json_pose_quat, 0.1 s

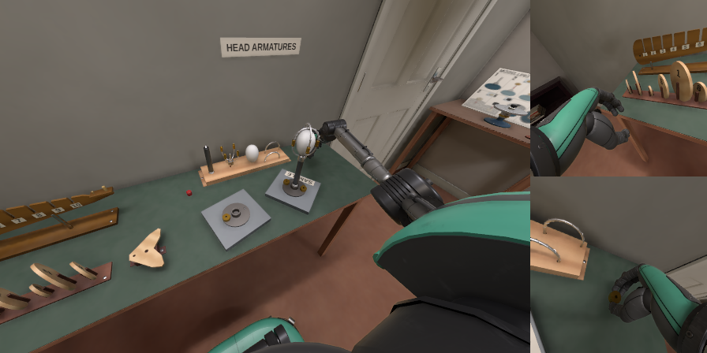R 620 -552 58, 1 0 -100, 93 -37 1, 18, tips 15 29 124, 24 63 126, 6 61 125, -10 40 61, -21 40 55. L 280 577 102, 40 -3 -92, -67 -69 -27, 35, tips 15 -22 124, 24 -72 125, 6 -72 126, -10 -40 66, -22 -39 60. Base. Head -27 38. Camera 128 -40 547, 62 -36 -69, -45 -89 5
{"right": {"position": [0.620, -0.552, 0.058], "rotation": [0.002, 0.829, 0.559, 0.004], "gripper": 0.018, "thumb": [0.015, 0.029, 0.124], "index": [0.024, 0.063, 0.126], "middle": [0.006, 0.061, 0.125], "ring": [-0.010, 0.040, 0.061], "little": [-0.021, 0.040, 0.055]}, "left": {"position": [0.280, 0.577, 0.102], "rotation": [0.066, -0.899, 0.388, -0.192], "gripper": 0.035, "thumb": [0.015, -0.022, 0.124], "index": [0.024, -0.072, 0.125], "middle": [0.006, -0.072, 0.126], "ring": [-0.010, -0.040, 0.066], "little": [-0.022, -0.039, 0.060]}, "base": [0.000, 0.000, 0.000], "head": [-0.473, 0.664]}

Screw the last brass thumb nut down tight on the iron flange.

{"right": {"position": [0.635, -0.540, 0.112], "rotation": [0.002, 0.801, 0.598, 0.004], "gripper": 0.003, "thumb": [0.017, 0.042, 0.121], "index": [0.022, 0.056, 0.124], "middle": [0.006, 0.055, 0.123], "ring": [-0.010, 0.040, 0.059], "little": [-0.021, 0.041, 0.053]}, "left": {"little": [-0.021, -0.039, 0.059]}}
